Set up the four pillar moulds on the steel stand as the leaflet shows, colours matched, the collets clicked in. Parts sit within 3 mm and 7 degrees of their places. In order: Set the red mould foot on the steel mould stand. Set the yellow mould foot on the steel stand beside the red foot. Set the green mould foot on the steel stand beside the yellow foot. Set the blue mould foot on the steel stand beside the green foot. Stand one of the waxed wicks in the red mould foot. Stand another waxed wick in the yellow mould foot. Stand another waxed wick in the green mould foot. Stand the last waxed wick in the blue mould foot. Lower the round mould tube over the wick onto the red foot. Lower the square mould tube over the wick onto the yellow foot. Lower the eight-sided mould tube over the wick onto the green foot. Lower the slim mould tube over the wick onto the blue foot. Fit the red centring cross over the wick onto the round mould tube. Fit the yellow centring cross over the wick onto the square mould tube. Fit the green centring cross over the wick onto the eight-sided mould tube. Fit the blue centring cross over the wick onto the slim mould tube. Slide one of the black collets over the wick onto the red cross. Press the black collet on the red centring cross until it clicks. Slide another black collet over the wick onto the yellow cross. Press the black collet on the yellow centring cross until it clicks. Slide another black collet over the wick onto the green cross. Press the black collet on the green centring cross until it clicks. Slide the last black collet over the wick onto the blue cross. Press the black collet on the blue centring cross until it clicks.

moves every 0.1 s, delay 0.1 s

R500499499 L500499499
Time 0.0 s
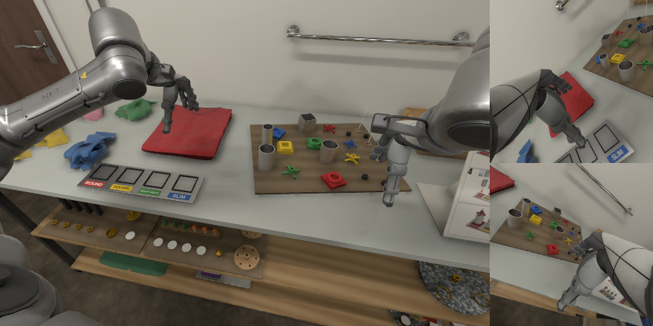C542 R568573325500600500534500594104t509490633i525612635m507613635r489613631e640536270 L461574378500600500466500406104t509510633i525388635m507387635r489387631e380562319 E520542

E490499
E465498
E432496
E404494
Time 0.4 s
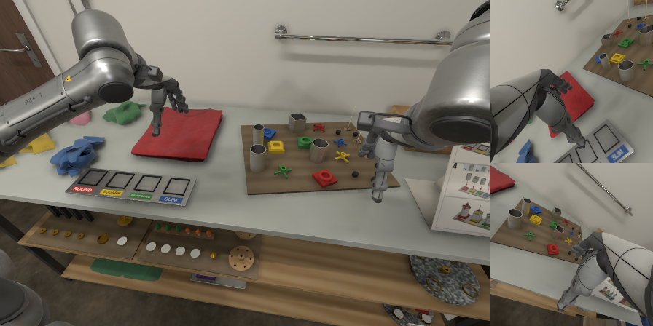C542 R560573329500600500526500596104t509490633i525612635m507613635r489613631e636536280 L450574375500600500474500404104t509510633i525388635m507387635r489387631e374562309 E515542

E392494
E400494
E428496
hold
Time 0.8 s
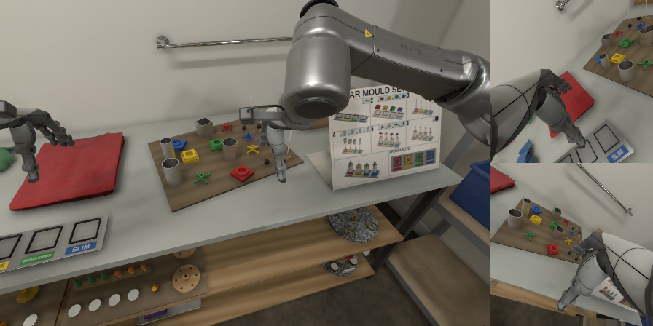C540 R512574344500600500483500599104t509490633i525612635m507613635r489613631e601537331 L393574339500600500517500401104t509510633i525388635m507387635r489387631e351562248 E490540

hold
hold
hold
hold
hold
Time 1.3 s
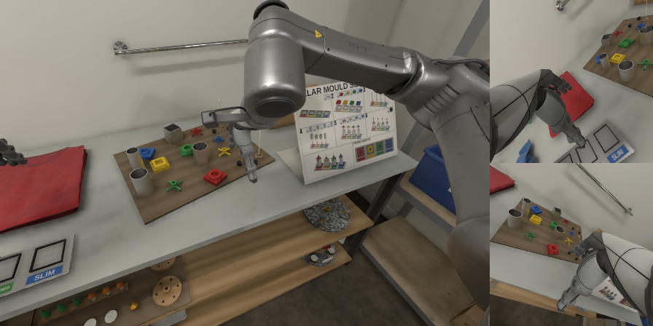C540 R501574344500600500474500597104t509490633i525612635m507613635r489613631e591537339 L383574328500600500526500403104t509510633i525388635m507387635r489387631e349562233 E485540

hold
B501502504
B504506516
L500499499 B507513531
R498500499 B510519546
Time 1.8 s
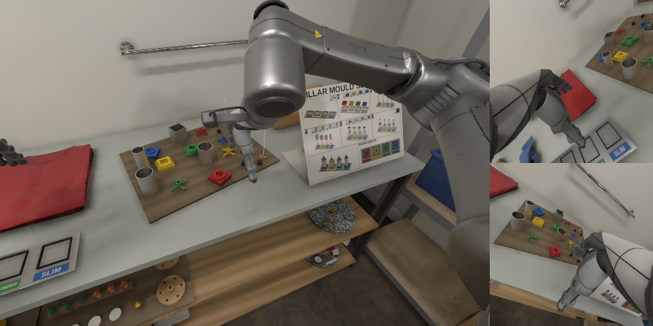C540 R501574344500600500474500597104t509490633i525612635m507613635r489613631e592537338 L382574328500600500526500403104t509510633i525388635m507387635r489387631e349562235 E485540

B513524557
B515528566
B515530570
B515530571
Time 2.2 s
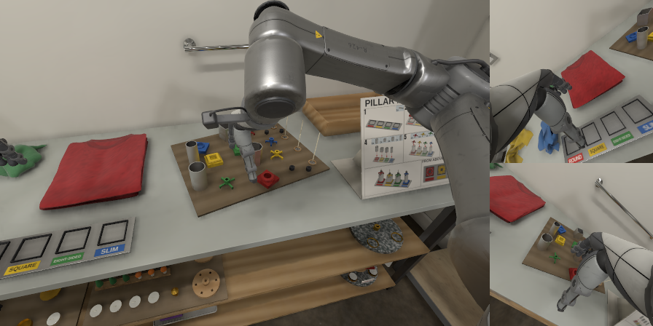C540 R501574344500600500474500597104t509490633i525612635m507613635r489613631e596537336 L383574328500600500526500403104t509510633i525388635m507387635r489387631e352562237 E485540

B514529569
B513526562
R502499499 B511521551
B509516539
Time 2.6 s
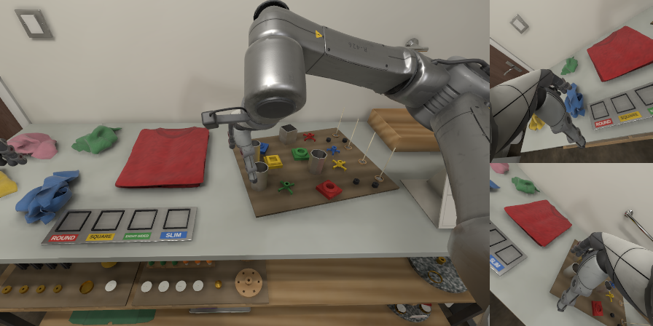C540 R501574344501600500474500597104t509490633i525612635m507613635r489613631e596537337 L383575328501600500526500403104t509510633i525388635m507387635r489387631e352562236 E485540

B506510524
hold
hold
hold
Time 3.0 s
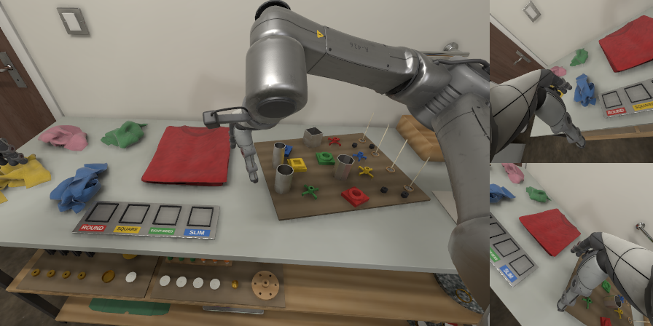C540 R502574344501600500474500597104t509490633i525612635m507613635r489613631e593537339 L384574328501600500526500403104t509510633i525388635m507387635r489387631e350562233 E485540

hold
hold
hold
hold
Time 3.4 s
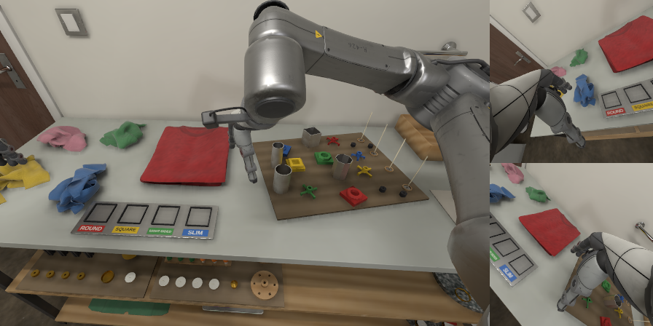C540 R501574344500600500474500597104t509490633i525612635m507613635r489613631e591537339 L383574328500600500526500403104t509510633i525388635m507387635r489387631e349562233 E485540

hold
hold
R500500497499500501500
R497503493496500503500e503502500
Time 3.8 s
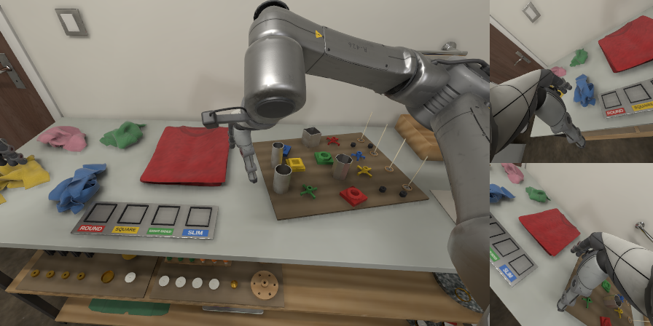C540 R501574344500600500474500597104t509490633i525612635m507613635r489613631e591537339 L383574328500600500526500403104t509510633i525388635m507387635r489387631e349562233 E485540

R495505489493501506500e504502499
R493506483490502509500e505499497
R490508477486504512500e506501497
R487507471481506514500e507501497
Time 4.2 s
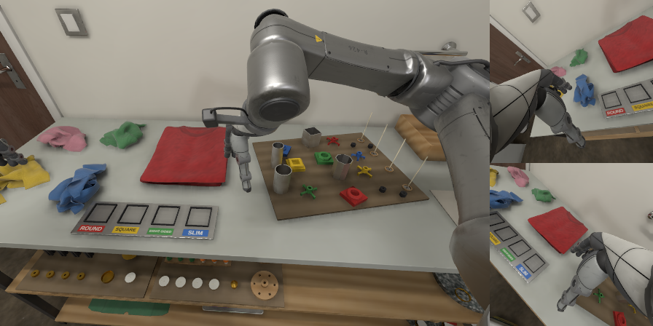C540 R497577338490599488476509597104t509490633i525612635m507613635r489613631e593536339 L383574328500600500526500403104t509510633i525388635m507387635r489387631e349562233 E485540

R485505466476508516500e509500496
R484501462471510518500e513503495
R483495460466514520500e514502493
R481487461461519520500e515501493
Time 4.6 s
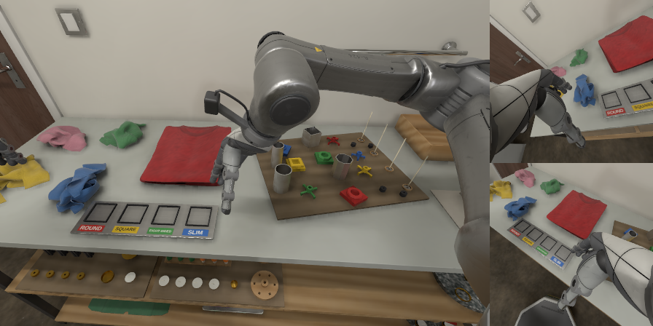C540 R489578322464582456483540590104t509490633i525612635m507613635r489613631e596537337 L383574328500600500526500403104t509510633i525388635m507387635r489387631e349562233 E485540

R480478465456524520500e515501492
R479468474450529520500e517503491
R479459487446533519500e519503491
R480453505442537517500e517499490
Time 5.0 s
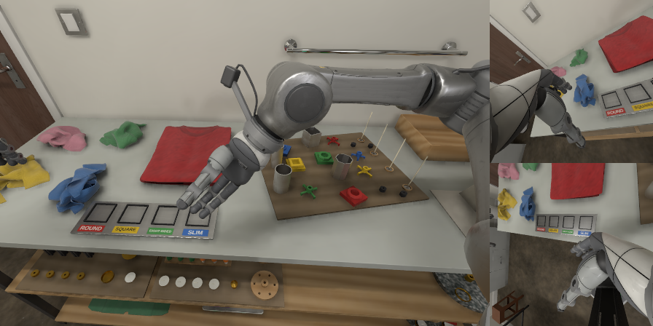C540 R478565308425529440492586551104t509490633i525612635m507613635r489613631e602536334 L383574328500600500526500403104t509510633i525388635m507387635r489387631e349562233 E485540

R482450526438540516500e517499490
R487452549437543516500e516500490
R496459569437545516500e516497489
R508470583438546515500e515496489
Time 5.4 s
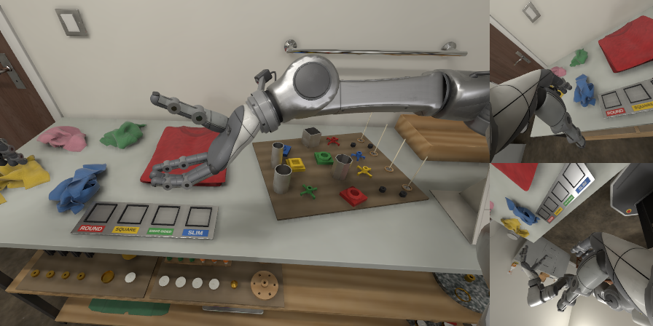C540 R470543325403475496477593471104t509490633i525612635m507613635r489613631e609534330 L383574328500600500526500403104t509510633i525388635m507387635r489387631e349562233 E485540

R521483593439548515500e514494489
R534498596440549516500e513493489
R547512593441550516500e512492489
R558523585441551518500e510492490
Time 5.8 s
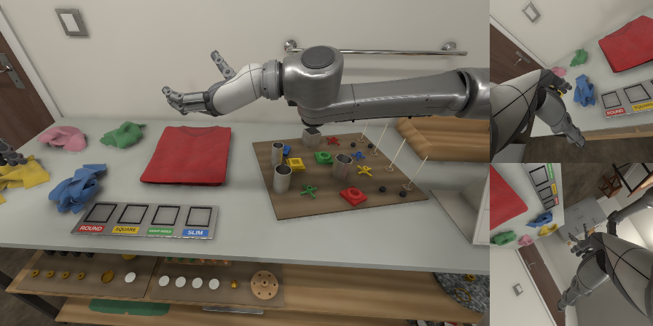C540 R481539368436492576427537442104t509490633i525612635m507613635r489613631e615530325 L383574328500600500526500403104t509510633i525388635m507387635r489387631e349562233 E485540

R566532571442552521500e509490490
R570536555445553523500e507489491
R569536539450551524500e506489491
R564534525457549524500e505490492
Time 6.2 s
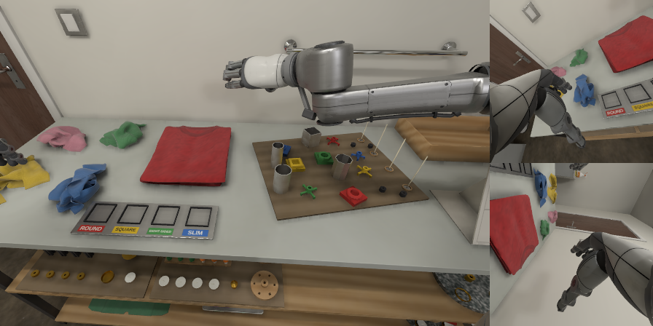C540 R511555397494555583402482505104t509490633i525612635m507613635r489613631e619526320 L383574328500600500526500403104t509510633i525388635m507387635r489387631e349562233 E485540

R558530515463547523500e504491493
R552526506468544521500e502492495
R547522500473541518500e503493495
R541519496477538515500e502494496
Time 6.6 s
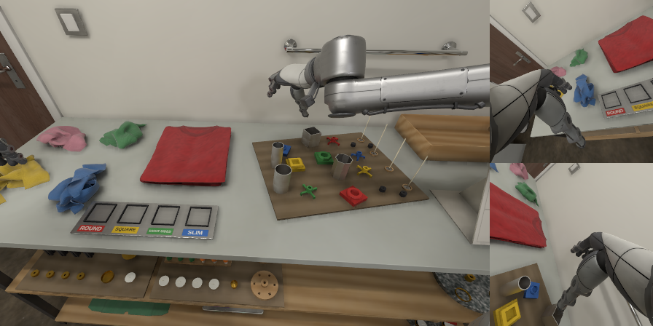C540 R536570401511591540438475574104t509490633i525612635m507613635r489613631e622522316 L383574328500600500526500403104t509510633i525388635m507387635r489387631e349562233 E485540

R536517493481535513500e501495497
R530514492485530510500e500496498
R524510492488525508500e499496499
R519508492490520506500e499496499
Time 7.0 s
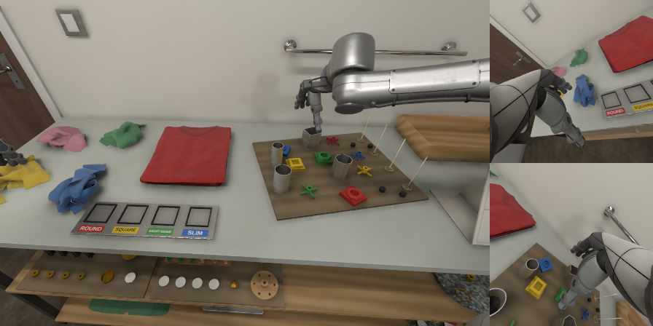C540 R550578397505599510484491598104t509490633i525612635m507613635r489613631e624520313 L383574328500600500526500403104t509510633i525388635m507387635r489387631e349562233 E485540

R514505494493514504500
R509503496496509502500
hold
hold
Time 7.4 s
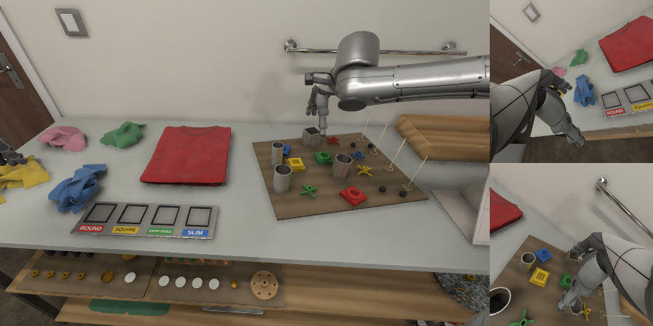C540 R555580394500600500503500600104t509490633i525612635m507613635r489613631e624519312 L383574328500600500526500403104t509510633i525388635m507387635r489387631e349562233 E485540

hold
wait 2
R501498498
hold
hold
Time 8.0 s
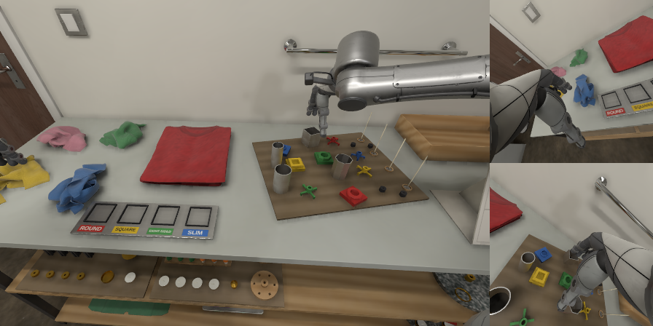C540 R555580394500600500503500600104t509490633i525612635m507613635r489613631e624519312 L383574328500600500526500403104t509510633i525388635m507387635r489387631e349562233 E485540

hold
R500499499
Rr499489501
Rr499455493
Ri501500500r500437468
Rr501447444
Rr502476450
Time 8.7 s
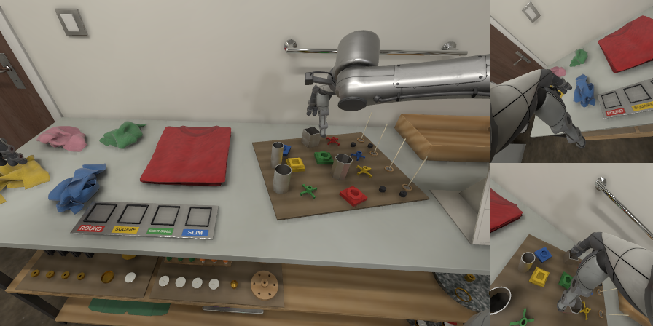C540 R555580394500600500503500600104t509490633i525612635m507613635r487567622e624519312 L383574328500600500526500403104t509510633i525388635m507387635r489387631e349562233 E485540

hold
hold
R501500498500501500500t500502501i500499500r500500498 L499499499
R505504494500503500500t501506501i500496501m500496500 L492501501500502498500
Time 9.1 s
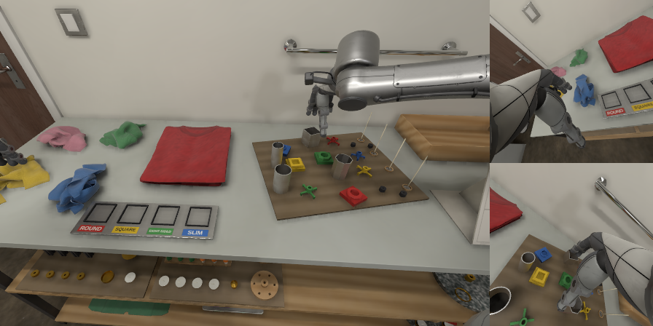C540 R555580394500600500503500600104t509490633i526612635m507613635r489543572e624519312 L383574328500600500526500403104t509510633i525388635m507387635r489387631e349562233 E485540

R510509489500506500500i500494501m500493500 L483503503500505496500
R515514483500511500500t501508500i500494500m500490500 L474506504500508492500
R519517479500516500500t501506500m500495500 L467509506500511489500
R520518479500518500500i500497499m500496500 L466512506500513487500
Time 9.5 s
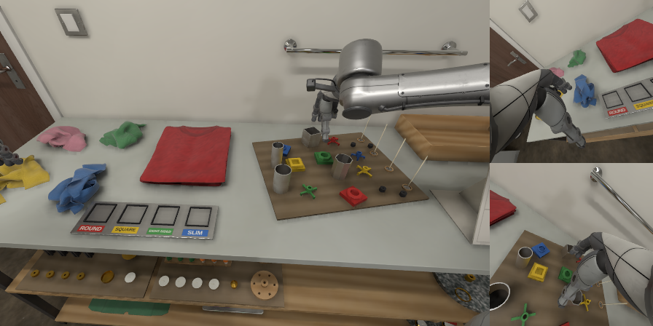C540 R558584390500600500513500599093t510497635i526606636m506606635r489543572e627520310 L376576330507600499519498402104t509510633i525388635m507387635r489387631e349563230 E485540

R518517481500519500500t500499499i500497500 L469513506501514487500
R517517482500519499500t500502500m500497500 L471514506501514487500
R516516483500519499500t500501500m500499500 L473515506500513487500
R516516483500519500500 L473516506500513487500
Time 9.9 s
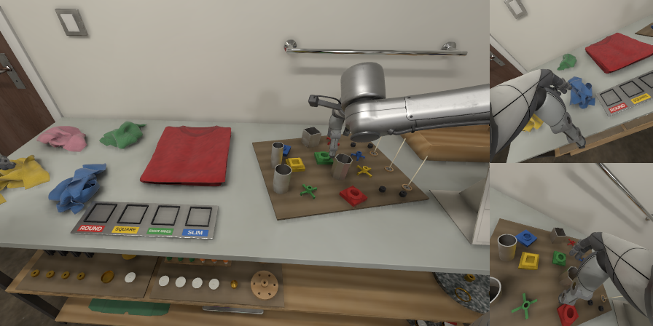C540 R566591382500600501540499592086t510500634i526602635m506602635r489543572e629522308 L363582333526596496497496400104t509510633i525388635m507387635r489387631e349568229 E485540

R516515483500519500500t500499500e498502503 L473518506500513488500
R516515483500518499500 L473520506500512489500
R516515483500518499500 L474520505500511490500
R517517483499519500500 L482515504500507494500
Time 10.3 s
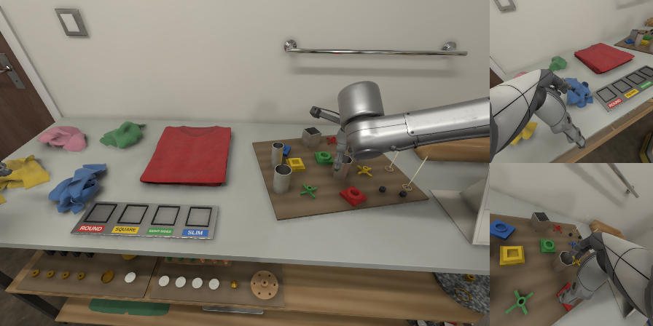C540 R573598375501600502564498577085t510500634i526601636m506601635r489543572e630524308 L352589335543590489478499403104t509510633i525388635m507387635r489387631e352572239 E485540

R518518482499519500500 L490508502500504498500
R519520480500518499500 L496503499
R519522480500516499500 L499500498500500500500
R514520485500511500500
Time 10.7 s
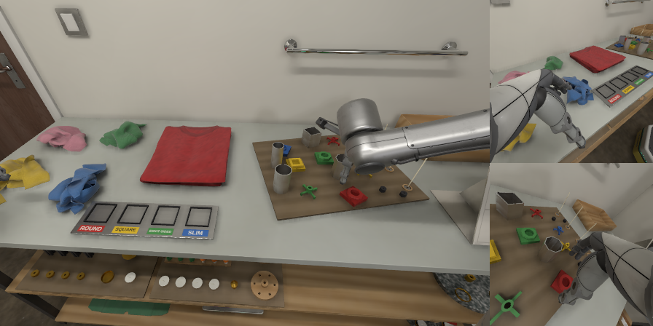C540 R581606367501600501583498556085t510500634i526601636m506601635r489543572e631526307 L347594336548587485470501405104t509510633i525388635m507387635r489387631e354572246 E485540

R508515491500506500500
R503508496 L501499500
R501502499
R501500499
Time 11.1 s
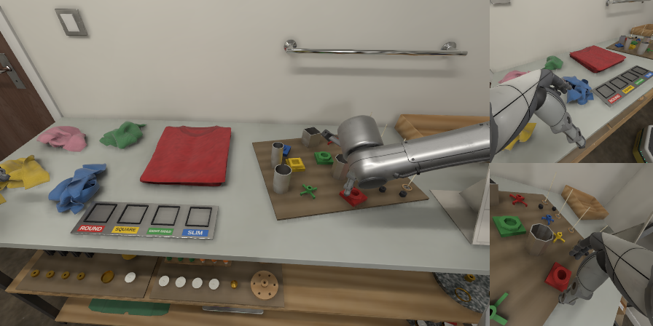C540 R585613363502600501588498547085t510500634i526601636m506601635r489543572e631529307 L347594337548587485470500405104t509510633i525388635m507387635r489387631e354572247 E485540

hold
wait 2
L501498498
hold
L501498498
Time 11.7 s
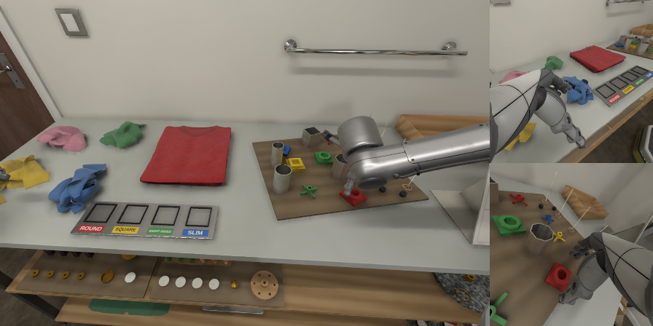C540 R585613363502600501588498547085t510500634i526601636m506601635r489543572e632529307 L347594336548587485470500405104t509510633i525388635m507387635r489387631e354572246 E485540

hold
hold
R501510501t500501500i500499500m500498500
R501521502t501504500i500495500m500495500e494508510
R501524501t501507500i500492500m500491500
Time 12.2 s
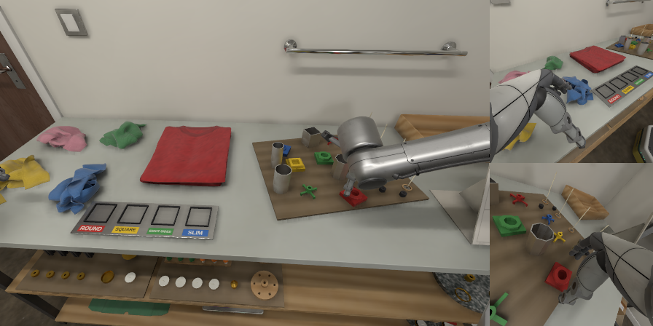C540 R585615364502600501588498547085t510500634i526601636m506601635r489543572e631530308 L347594336548587486470500404104t509510633i525388635m507387635r489387631e354572246 E485540

R501520500t502510500i500490500m500490500
R501512499t502511500i500490500m500489500
R500503499t502510500i500489500m500489500
Rt502510500i500495500m500495500
